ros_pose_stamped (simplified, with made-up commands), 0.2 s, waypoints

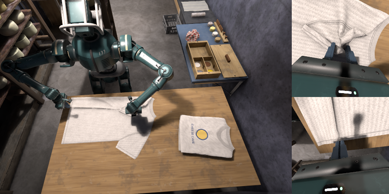R 274 -293 63, -11 0 -99, 99 -1 -11, 3. L 358 221 46, -34 0 -94, 2 100 -1, 33. Base. Camera 857 296 1060, -52 2 -85, 7 100 -3
right_pose: {position: {x: 0.2739, y: -0.2930, z: 0.0626}, orientation: {x: -0.709, y: -0.703, z: 0.038, w: 0.037}}
right_gripper: {position: 0.0028}
left_pose: {position: {x: 0.3583, y: 0.2215, z: 0.0457}, orientation: {x: -0.010, y: -0.985, z: 0.001, w: 0.174}}
left_gripper: {position: 0.0333}
base: {forward: 0.0000, left: 0.0000, turn_left: 0.000}

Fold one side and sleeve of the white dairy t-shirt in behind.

right_pose: {position: {x: 0.2739, y: -0.2932, z: 0.0629}, orientation: {x: -0.709, y: -0.703, z: 0.038, w: 0.037}}
right_gripper: {position: 0.0064}
left_pose: {position: {x: 0.3732, y: 0.2204, z: 0.0657}, orientation: {x: -0.009, y: -0.985, z: -0.001, w: 0.170}}
base: {forward: -0.0005, left: -0.0004, turn_left: 0.000}
